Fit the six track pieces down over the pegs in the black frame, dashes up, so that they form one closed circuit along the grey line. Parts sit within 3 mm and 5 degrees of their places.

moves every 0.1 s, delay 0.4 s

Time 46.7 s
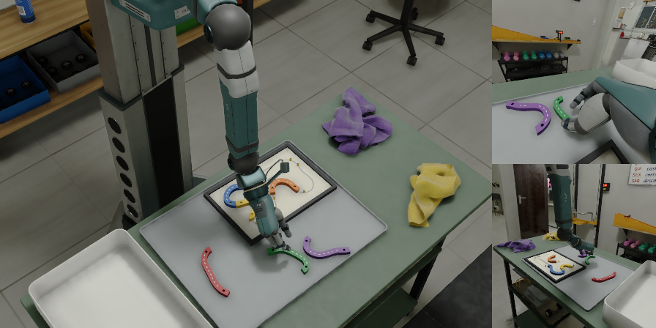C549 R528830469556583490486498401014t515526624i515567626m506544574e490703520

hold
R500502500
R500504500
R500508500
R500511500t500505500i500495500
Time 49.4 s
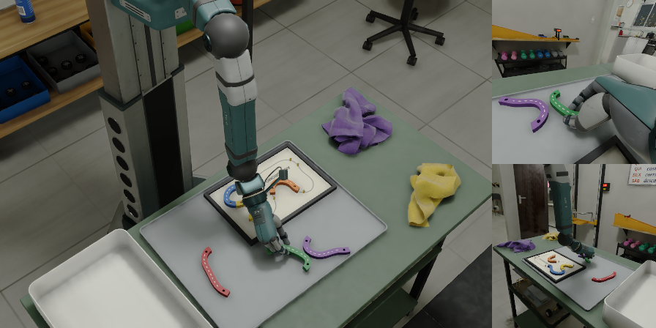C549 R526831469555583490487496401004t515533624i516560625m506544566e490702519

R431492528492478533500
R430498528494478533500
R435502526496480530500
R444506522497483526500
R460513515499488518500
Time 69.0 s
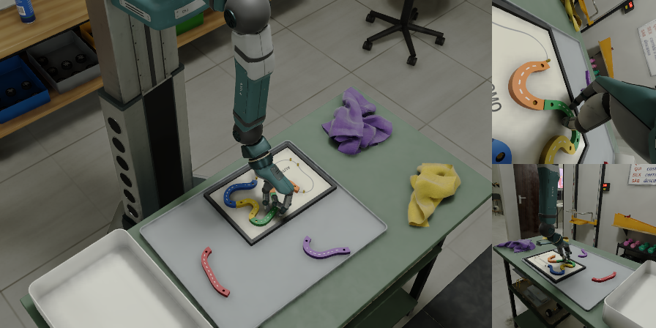C549 R520834498483594470587500451013t515527625i515566626m506544574e501694526

R466498447509540478500
R461499443508543475500
R459500442507543473500
R458501443506542472500
R458501444504540472500
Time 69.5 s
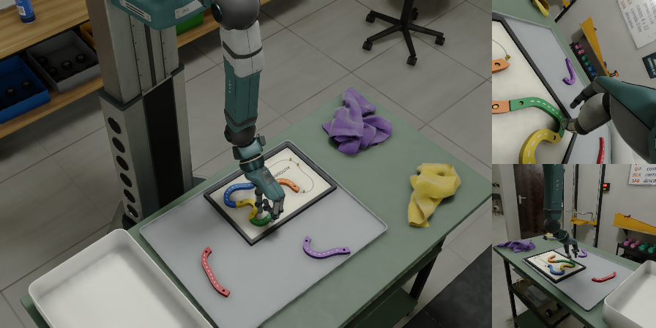C549 R512828485494599484561491422015t515525625i515568626m506543574e489691518

R459502446503537472500
R465503455502531476500
R473503467501523482500
R483506480500514489500
R491510491500506495500
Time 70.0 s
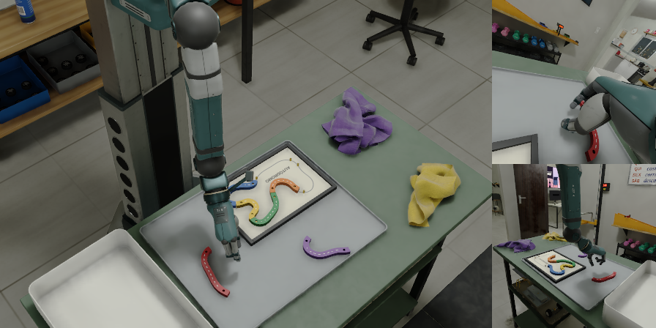C549 R492828456534593484485489402015t515525625i515568626m506543574e469699511

R496510497
R498507499
R499504500
hold
hold
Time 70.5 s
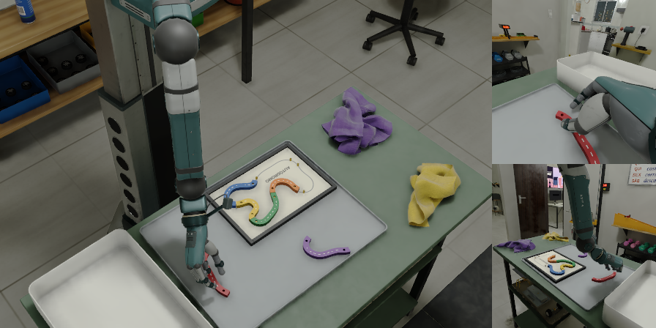C549 R483831443549583473455498411015t515525625i515568626m506543574e463706511

hold
R500501500
R500504500
R499509501
R499511501t500506500i500495500
R500510500t501505499i501494499m500500499
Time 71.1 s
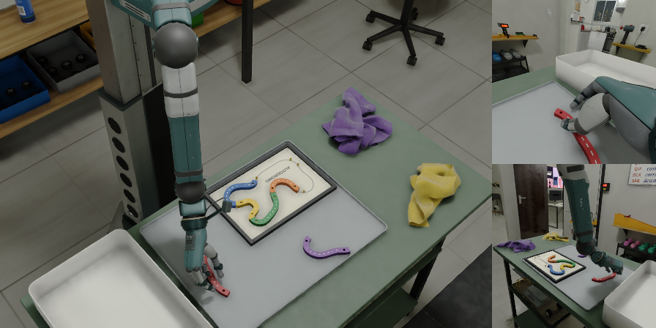C549 R483833443549583473455498411015t515525625i515568626m506543574e463708511

R500506500t500505500i500496500m500501500
Rt500504499i500496499m500500499
Rt500505499i500495499m500500497
hold
Rt500503499m500500497
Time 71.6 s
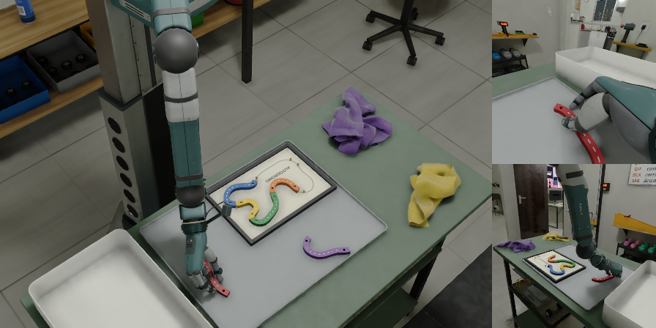C549 R483837443549583473455498411008t515530624i516563625m506543574e463712512

R500500500m500500497
hold
hold
R501500501500499501500m500500499
R503500502501497503500
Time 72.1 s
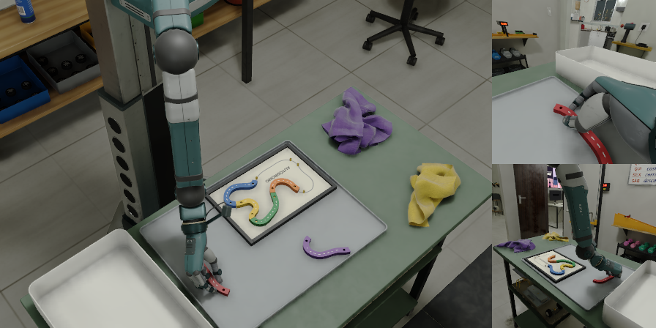C549 R483837444549583473455498411005t515532624i516561625m506544570e463712512

R507499505503491509500m500500499
R510498508505485515500
R515498512506477522500t501503500
R518498514505470526500m500500499
R520498516502464528500i501497499
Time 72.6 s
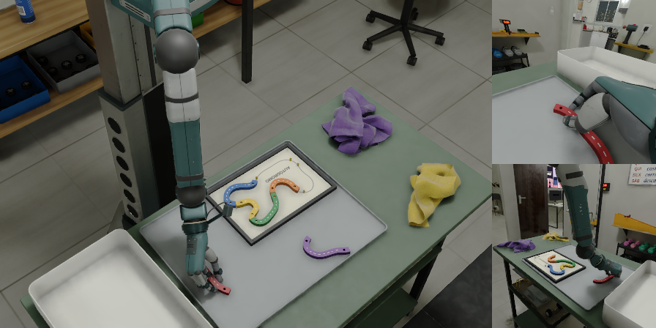C549 R484837445545586477460497408005t515532624i516561625m506544568e464711512

R520499517499462528500t500504499i500496499m500500499
R518499517496465524500
R515500515494471519500i500496499m500500499
R510500509495481512500t500504499
R506500505497490506500
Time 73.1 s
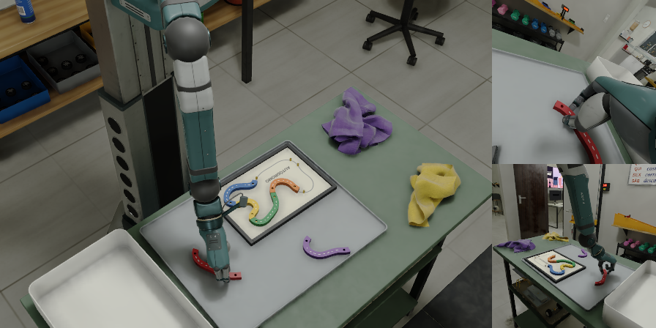C549 R491837453507600498517497401005t516532624i516560625m507544567e471703512

hold
hold
hold
Rt500502500i500498500
Rt501500500i500500501
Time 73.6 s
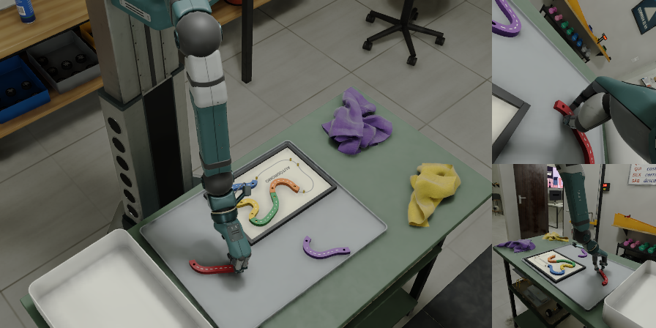C549 R495837457489599491547497412004t515533624i516560625m507544566e475702513

Rt500498500i500502500
hold
hold
Ri500501500m500500501
Rt500505500i500497500m500500508
hold
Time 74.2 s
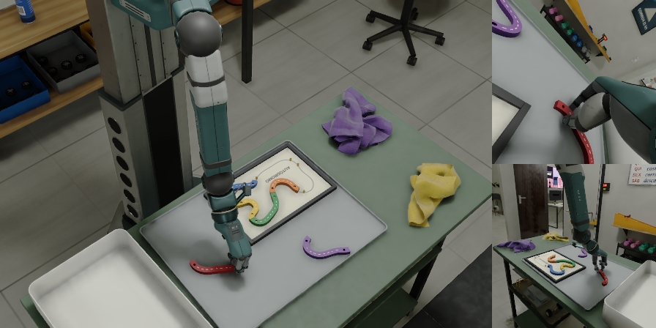C549 R495837457489599491546497411006t515531624i516561625m507544566e475702513

Ri500496500
Rt500502499i500498499
Rt501504498i501495498m500500497
hold
Rt501506499i501495499
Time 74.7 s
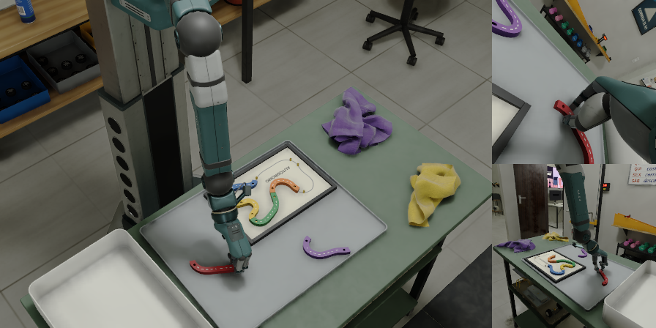C549 R495837457489599491546497411004t515533625i515561626m507544574e475702513

Rt500506499m500500497
Rm500500497
Rm500500497
hold
R500498500m500500498
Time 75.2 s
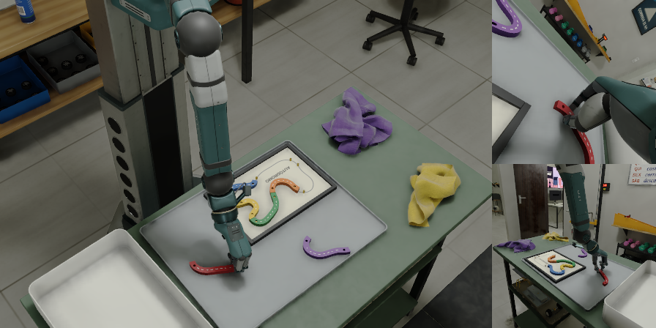C549 R495837457489599491546497411004t515533624i516560625m507544571e475702513

R500495500
R500487501501500500500
R500475503502502499500
R501468507506507496500
R502469514512515492500
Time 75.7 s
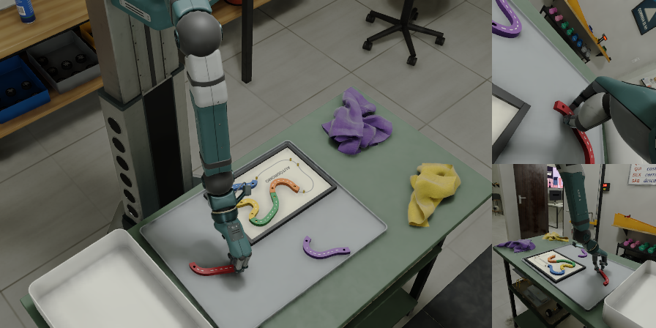C549 R495835457489599491546497411004t515533624i516560625m507544567e475701513

R502478522518524488500
R503489529523533487500
R503497535526538487500
R504500537527541490500
R504501538526543493500
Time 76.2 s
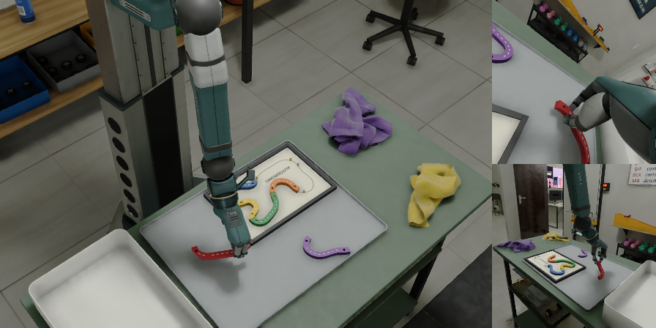C549 R497822465504599512521511403003t515533624i516560625m507544567e476685514

R504501539524543497500
R505502540523543500500
R506501541521543504500
R506501542520542508500
R507500542518540512500
